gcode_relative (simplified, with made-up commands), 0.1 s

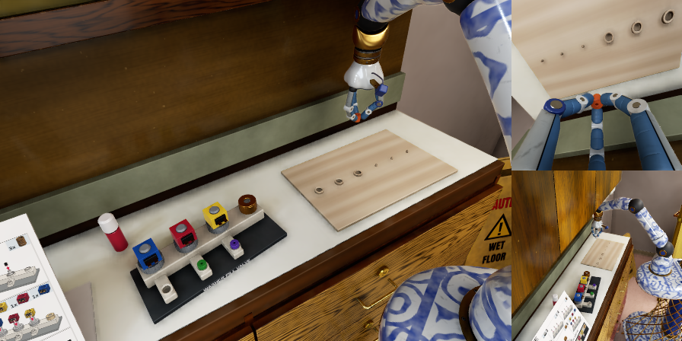R 473 -374 140, 5 -6 -100, 95 31 3, 12, tips 0 -14 146, 13 8 146, -12 8 146. Base. Camera 198 358 562, 53 -58 -62, -78 -61 -9

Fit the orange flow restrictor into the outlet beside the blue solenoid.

G91 G1 X3.9 Y24.7 Z0.3 A-0.1 B0.4 C3.1 S0.3
